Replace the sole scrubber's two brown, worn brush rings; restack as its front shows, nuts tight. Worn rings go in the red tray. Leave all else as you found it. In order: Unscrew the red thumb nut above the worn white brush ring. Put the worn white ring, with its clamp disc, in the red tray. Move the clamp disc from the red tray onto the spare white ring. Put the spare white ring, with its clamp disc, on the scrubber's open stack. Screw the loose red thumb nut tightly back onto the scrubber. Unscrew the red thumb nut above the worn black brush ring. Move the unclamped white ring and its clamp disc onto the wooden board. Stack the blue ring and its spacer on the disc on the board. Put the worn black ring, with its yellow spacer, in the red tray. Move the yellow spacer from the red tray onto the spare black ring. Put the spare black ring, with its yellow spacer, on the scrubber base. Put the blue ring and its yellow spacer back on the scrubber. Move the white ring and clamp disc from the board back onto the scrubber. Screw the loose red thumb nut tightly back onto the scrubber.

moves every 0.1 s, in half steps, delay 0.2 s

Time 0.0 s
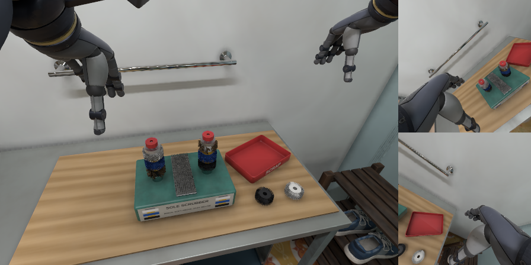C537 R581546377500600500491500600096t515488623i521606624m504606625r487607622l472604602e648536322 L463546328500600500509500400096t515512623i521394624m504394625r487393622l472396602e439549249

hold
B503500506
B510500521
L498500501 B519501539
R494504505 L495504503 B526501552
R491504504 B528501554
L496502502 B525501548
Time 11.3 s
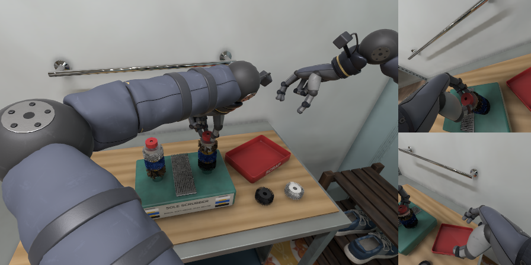C537 R567576387460590483461500592065t515507624i524587626m506587625r490540567l479539560e663567343 L507590366501600500566500425023t514473624i524435625m506435624r490458556l478458551e460538295

L499500503
L500500500500500500500
hold
L499500503
hold
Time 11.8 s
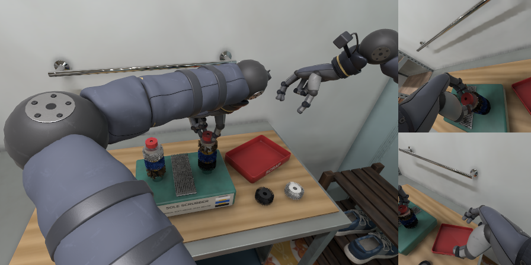C537 R567576387460590483461500592065t515507624i524587626m506587625r490540567l479539560e663567343 L507590366500600501572501431022t515472624i524434625m506435624r490457556l478458550e462537297

Lt504473491i498514496m500511496
Lt501490498i499505499m500504499
L500500504497500499500t500501500i500499500m500499500
Lt500502500i500498500m500498500
Lt500502500i500496500m500497500
Lt501502499i500495500m500496500
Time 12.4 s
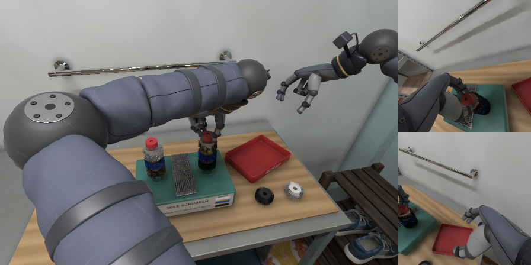C537 R567576387460590483461500592065t515507624i524587626m506587625r490540567l479539560e663567343 L507590367500600501572500431026t515475624i524433625m506435625r490457556l478458550e462537297

Lt501509499i500490500m500490500r500500503l500501501
Lt501510500i500493500r500502506l501502505
Lt500506500r500501504l500502504
Li500499500r500502505l501501506
Lt500499500r500502503
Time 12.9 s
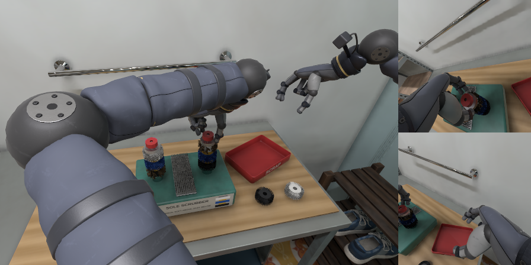C537 R567576387460590483461500592065t515507624i524587626m506587625r490540567l479539560e663567343 L507590367500600500572500431043t515483624i524424625m506425625r490457559l478459552e463537297

Lm501499500r500502503l501501504
Lr500500502l500500502
Lr500500502
Ll500500501
hold
L494498505
L486494513
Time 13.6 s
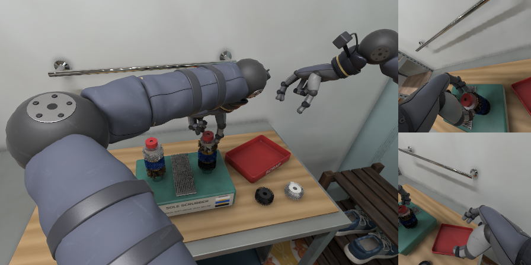C537 R567576387460590483461500592065t515507624i524587626m506587625r490540567l479539560e663567343 L507590367500600500572500431046t515484624i524423625m507423625r490460566l478461559e463537297

L488496526
L494498534
L492500538t501495500
L483500533t501491500
L470500521t500488500
